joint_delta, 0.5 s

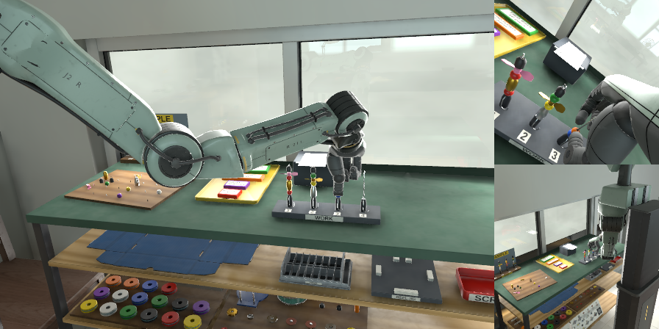R joints 53 35 67 34 -79 -57, 578 -454 66, 6 0 -100, 100 7 6, 5, tips 22 39 129, 24 74 131, 8 52 89, -13 48 79. Torso joints 672. Base. Camera -364 -591 466, 88 35 -32, 35 -94 -6

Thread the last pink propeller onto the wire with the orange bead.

R500509547495454531499t499500500i500499500m500500501r500500500 B500500500
